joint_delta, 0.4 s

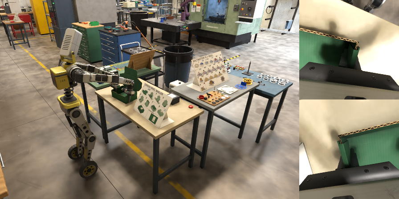R joints 78 23 -112 50 102 -74 18, 522 -224 25, -19 -3 -98, -14 99 0, 9. L joints 68 1 -92 48 84 -80 55, 482 8 24, -19 -3 -98, -14 99 0, 9. Torso joints 469. Base. Camera -505 -1920 1120, 54 69 -48, 79 -61 0

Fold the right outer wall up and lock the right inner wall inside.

R525526467646504537672491 L502577489594501489455491 T499 B500500500
